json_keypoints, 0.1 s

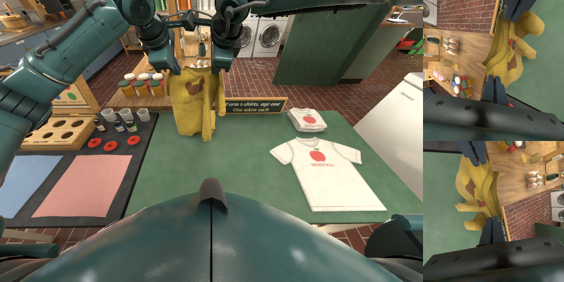R 567 -11 356, 55 15 -82, 83 0 56, 2. L 572 111 351, 55 -13 -82, -83 -1 -55, 3. Base. Head 0 50. Camera 107 0 551, 64 0 -77, 0 -100 0
{"right": {"points": [500.9, -29.1, 454.4, 558.3, -11.3, 350.0, 576.4, -11.3, 362.2]}, "left": {"points": [505.6, 126.9, 450.2, 562.2, 110.9, 344.9, 581.3, 111.1, 357.6]}, "base": [0.0, 0.0, 0.000], "head": [-0.001, 0.872]}

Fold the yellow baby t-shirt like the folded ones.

{"right": {"points": [506.3, -28.8, 456.2, 566.3, -11.0, 353.3, 582.7, -11.1, 364.8]}, "left": {"points": [510.9, 127.9, 452.7, 570.3, 111.9, 349.1, 586.8, 112.0, 360.5]}, "base": [0.1, 0.0, 0.000]}
